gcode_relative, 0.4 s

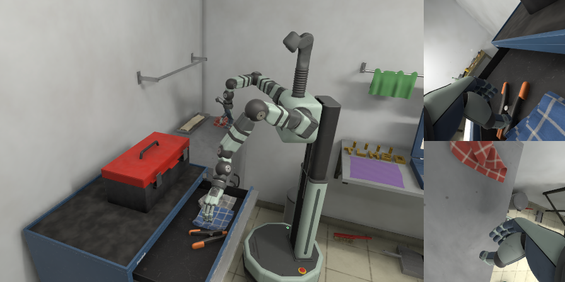R 417 -315 1004, 50 41 -76, -68 -36 -64, 32, tips 13 17 104, 18 61 106, 3 61 105, -11 62 102. L 505 497 941, 7 17 -98, -38 -91 -19, 49, tips 12 -8 104, 18 -70 105, 3 -70 105, -11 -71 102. Base. Camera 509 1427 1734, -1 -90 -44, -100 0 2

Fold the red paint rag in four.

T1 G91 G1 X10.6 Y-6.2 Z2.3 A-7.6 B5.2 C11.1 S32.2
T2 G91 G1 X-12.4 Y-29.7 Z26.6 A-7.6 B1.8 C-7.0 S49.3
